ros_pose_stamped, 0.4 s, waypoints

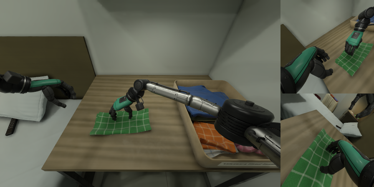R 511 94 813, 0 0 -100, -8 100 1, 63, tips 15 8 124, 21 85 125, 4 86 126, -13 86 122, -28 88 109. L 493 312 955, -5 -34 -94, -94 34 -8, 36, tips 15 -22 124, 21 -72 125, 4 -72 125, -13 -73 121, -27 -75 109. Base. Head 0 32. Camera 154 0 1284, 76 0 -65, 0 -100 0
right_pose: {position: {x: 0.5112, y: 0.0943, z: 0.8133}, orientation: {x: 0.038, y: -0.999, z: -0.002, w: 0.001}}
right_gripper: {position: 0.0625}
right_thumb: {thumb_x: 0.0153, thumb_y: 0.0079, thumb_z: 0.1243}
right_index: {index_x: 0.0211, index_y: 0.0853, index_z: 0.1253}
right_middle: {middle_x: 0.0041, middle_y: 0.0856, middle_z: 0.1256}
right_ring: {ring_x: -0.0128, ring_y: 0.0858, ring_z: 0.1218}
right_little: {little_x: -0.0275, little_y: 0.0885, little_z: 0.1095}
left_pose: {position: {x: 0.4930, y: 0.3115, z: 0.9547}, orientation: {x: 0.560, y: -0.810, z: 0.130, w: 0.120}}
left_gripper: {position: 0.0357}
left_thumb: {thumb_x: 0.0146, thumb_y: -0.0216, thumb_z: 0.1245}
left_index: {index_x: 0.0215, index_y: -0.0723, index_z: 0.1255}
left_middle: {middle_x: 0.0039, middle_y: -0.0723, middle_z: 0.1254}
left_ring: {ring_x: -0.0130, ring_y: -0.0727, ring_z: 0.1214}
left_little: {little_x: -0.0275, little_y: -0.0748, little_z: 0.1093}
base: {forward: 0.0000, left: 0.0000, turn_left: 0.000}
head: {pan: 0.000, tilt: 0.559}

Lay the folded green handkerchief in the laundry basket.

right_pose: {position: {x: 0.5092, y: 0.0943, z: 0.7973}, orientation: {x: 0.030, y: -1.000, z: -0.002, w: 0.002}}
right_gripper: {position: 0.0629}
right_thumb: {thumb_x: 0.0155, thumb_y: 0.0077, thumb_z: 0.1243}
right_index: {index_x: 0.0210, index_y: 0.0855, index_z: 0.1253}
right_middle: {middle_x: 0.0041, middle_y: 0.0858, middle_z: 0.1256}
right_ring: {ring_x: -0.0127, ring_y: 0.0860, ring_z: 0.1218}
left_pose: {position: {x: 0.4931, y: 0.3118, z: 0.9549}, orientation: {x: 0.560, y: -0.810, z: 0.129, w: 0.121}}
left_gripper: {position: 0.0359}
left_thumb: {thumb_x: 0.0148, thumb_y: -0.0214, thumb_z: 0.1245}
left_index: {index_x: 0.0214, index_y: -0.0724, index_z: 0.1254}
left_middle: {middle_x: 0.0039, middle_y: -0.0722, middle_z: 0.1254}
left_ring: {ring_x: -0.0130, ring_y: -0.0728, ring_z: 0.1214}
left_little: {little_x: -0.0275, little_y: -0.0747, little_z: 0.1093}
base: {forward: -0.0002, left: 0.0002, turn_left: -0.001}
head: {pan: 0.000, tilt: 0.567}
